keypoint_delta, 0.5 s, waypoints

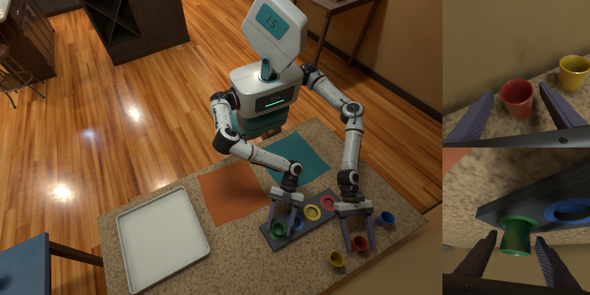R 155 940 245, -27 58 -77, 94 0 -33, 68. L 458 948 182, 9 50 -86, -99 0 -10, 80. Base. Camera 995, -7 81 58, 100 8 0

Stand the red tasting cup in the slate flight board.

R500500500500500500500499500 L500500499533500504466500497
